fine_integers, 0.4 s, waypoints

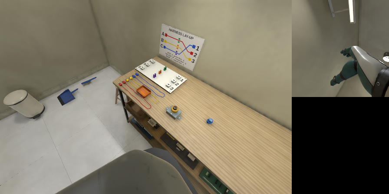R 482 -370 373, 86 -45 -24, 32 12 94, 96, tips 15 -12 123, 21 106 124, 4 106 125, -13 107 122, -28 104 102. Base. Head 60 52. Camera 28 60 709, 30 54 -78, 87 -49 0
48197,-37045,37297,14477,11552,5909,9600,1494,-1204,12306,2110,10567,12423,397,10636,12531,-1253,10672,12161,-2813,10439,10221,0,0,0,10558,9038

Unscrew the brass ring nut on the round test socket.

45813,-39929,29343,19482,8528,8416,9600,1492,-1200,12307,2112,10562,12425,393,10631,12533,-1256,10666,12164,-2815,10434,10224,0,0,0,10558,9038
